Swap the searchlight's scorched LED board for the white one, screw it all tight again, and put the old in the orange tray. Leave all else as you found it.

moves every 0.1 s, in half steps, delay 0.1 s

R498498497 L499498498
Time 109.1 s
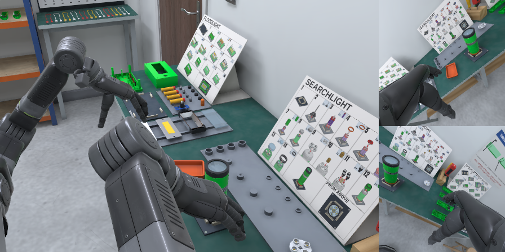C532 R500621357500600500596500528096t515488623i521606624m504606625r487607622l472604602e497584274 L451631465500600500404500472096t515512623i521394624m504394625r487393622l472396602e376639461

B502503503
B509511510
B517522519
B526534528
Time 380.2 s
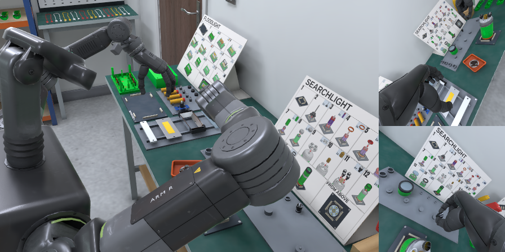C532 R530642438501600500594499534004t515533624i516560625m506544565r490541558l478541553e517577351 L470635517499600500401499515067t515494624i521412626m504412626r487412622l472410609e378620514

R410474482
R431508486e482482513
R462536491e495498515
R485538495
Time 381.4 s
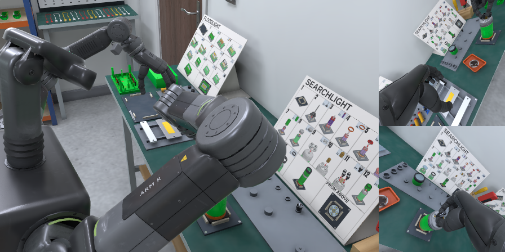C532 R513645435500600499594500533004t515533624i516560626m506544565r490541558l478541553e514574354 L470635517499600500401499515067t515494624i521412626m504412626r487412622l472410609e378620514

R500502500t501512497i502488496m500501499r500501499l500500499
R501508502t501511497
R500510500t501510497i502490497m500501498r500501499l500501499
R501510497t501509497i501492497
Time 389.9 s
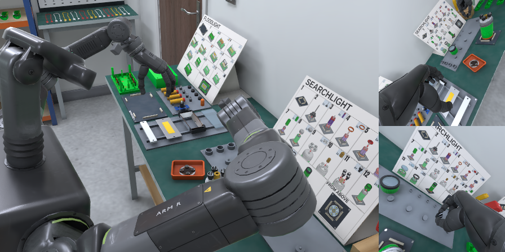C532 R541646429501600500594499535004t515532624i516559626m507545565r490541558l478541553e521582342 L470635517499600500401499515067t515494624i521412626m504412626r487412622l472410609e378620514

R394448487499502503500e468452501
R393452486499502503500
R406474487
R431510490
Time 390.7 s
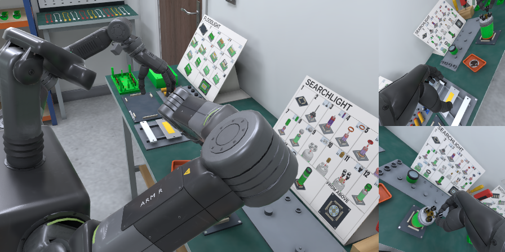C532 R516644426500600500594500533004t515532624i516559626m507545565r490541558l478541553e516574345 L470635518499600500401499515067t515494624i521412626m504412626r487412622l472410609e378620514

R498506497
hold
hold
R501498497
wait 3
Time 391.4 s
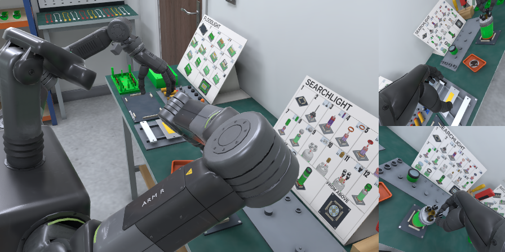C532 R515645426500600500594500533004t515532624i516559626m507545565r490541558l478541553e516574345 L470635517499600500401499515067t515494624i521412626m504412626r487412622l472410609e378620514

R501500497t502512497i502489496m500500499r500501499
R501504497i502488496l500501499
R502508499t502513497m500500498r500501498
R501510497t501513496r500501498
R501510497t501512496l500500499
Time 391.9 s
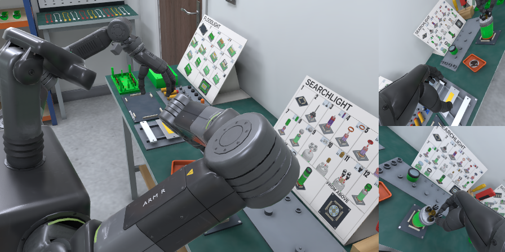C532 R516647426500600500594500533004t516533625i516559626m507545564r490542557l478542552e517575346 L470635517499600500401499515067t515494624i521412626m504412626r487412622l472410609e378620514

R498510497t500510497i501490497m500500499
R499506498t501508498i501491497
R499502498
hold
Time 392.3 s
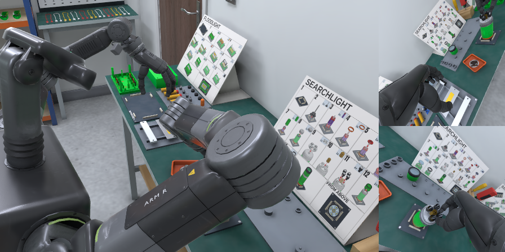C532 R516648426500600500594500533004t516532625i516559626m507545563r490543556l478542551e517576346 L470635517499600500401499515067t515494624i521412626m504412626r487412622l472410609e378620514

Rm500500501
Rt501510497i502490497
Rt500508498i501492498m499500500
Rt500503499i500497499m500500499
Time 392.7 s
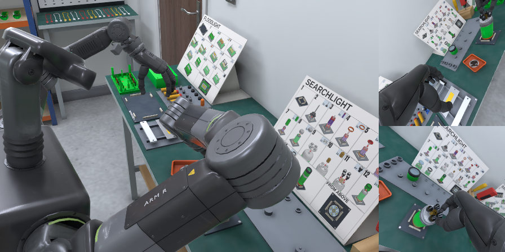C532 R516648426500600500594500533004t516533625i516559626m506545564r490543556l478542551e517576346 L470635517499600500401499515067t515494624i521412626m504412626r487412622l472410609e378620514

Rt500499500i499500500
Rt500498500i500501500
Rt500498500i500502500
Rt500498500i500503500
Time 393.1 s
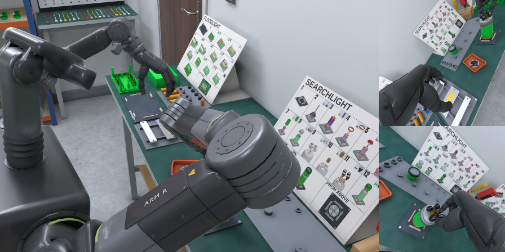C532 R516649426500600500594500533007t515530625i516561626m507545563r490543556l478542551e517576346 L470635517499600500401499515067t515494624i521412626m504412626r487412622l472410609e378620514

Rt500496500i499505500m500500502r500499501l500499501
Rt500497500r500497503l500500503
Rt500499500m500499507r500498506l501498505
Rm500499504r500499504l501499503
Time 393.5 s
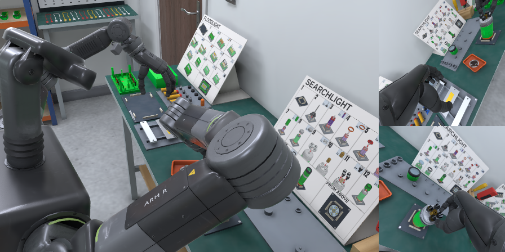C532 R516649426500600500594500533013t515527625i515566626m507544565r490540559l478541554e517576346 L470635517499600500401499515067t515494624i521412626m504412626r487412622l472410609e378620514

Ri500500499m499499507r500500503l501498505
Rm499500505r500500502
Rm500500505r500500502
Rr500500502l500500502
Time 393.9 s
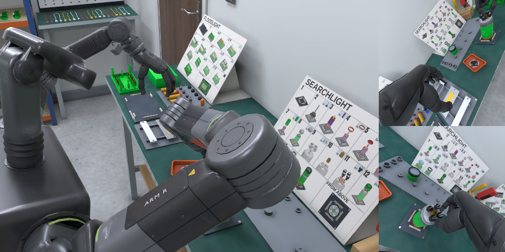C532 R516649426500600500594500533012t515528625i515566625m506543572r490540563l479539558e517576346 L470635517499600500401499515067t515494624i521412626m504412626r487412622l472410609e378620514

Rm500500502r500500502
R498492497r500500502
R498482497r500500502e490488499
R501472497
R501466497
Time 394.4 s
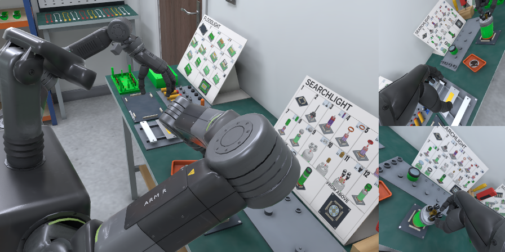C532 R516647426500600500594500533011t515528625i515566625m506543574r490540565l478539560e516574345 L470635517499600500401499515067t515494624i521412626m504412626r487412622l472410609e378620514

R501464497
R498468497
R499474498
R499482498
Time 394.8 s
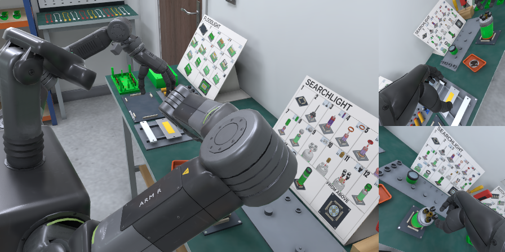C532 R516640426500600500594500533011t515528625i515566625m506543574r490540566l478539560e515572344 L470635517499600500401499515067t515494624i521412626m504412626r487412622l472410609e378620514

R501488497
hold
hold
hold
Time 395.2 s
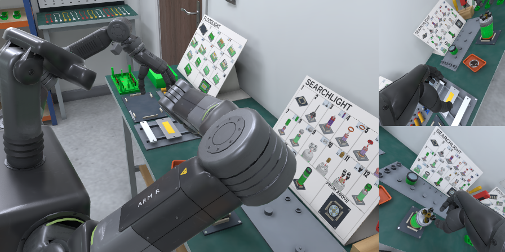C532 R516639426500600500594500533011t515528625i515566625m506543574r490540566l478539560e514572343 L470635517499600500401499515067t515494624i521412626m504412626r487412622l472410609e378620514

hold
hold
R499500498
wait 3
Rt500499500i500502501
Rt499491501i500511502m499501509r500499505l501500501
Rt499477502i501524502m498515535r499501525l502497513
